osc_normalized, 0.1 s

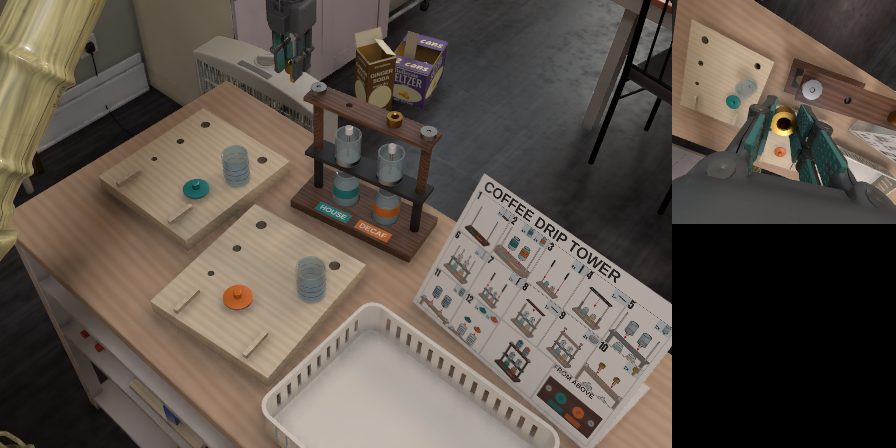R 874 -355 1238, 0 1 -100, -18 -98 -1, 28. Base. Camera -210 -840 2089, 63 22 -75, 35 -94 2

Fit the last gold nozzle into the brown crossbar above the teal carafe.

[0.019, -0.154, -0.001, 0.000, -0.007, -0.007, 0.66, 0.000, 0.000, 0.000]
